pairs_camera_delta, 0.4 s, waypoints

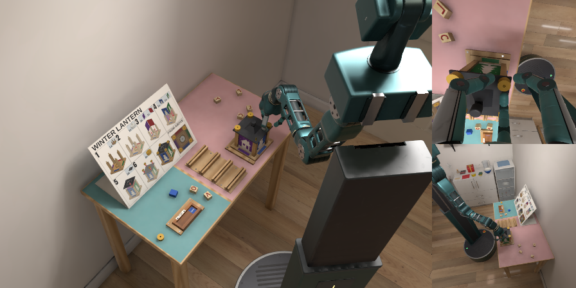R 217 -83 1785, -2 63 77, 50 68 -54, 40, tips 0 -28 153, 24 14 153, -24 14 153. Base. Camera 1469, 1 -63 -78

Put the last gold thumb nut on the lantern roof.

position x=-2 y=-18 z=-25 rotation rx=+0.5 ry=-0.5 rz=-0.6 grip=+1 thumb thumb_x=+0 thumb_y=+0 thumb_z=+0 index index_x=+0 index_y=+0 index_z=+0 middle middle_x=+0 middle_y=+0 middle_z=+0 | base forward=+0 left=+0 turn_left=+0.0
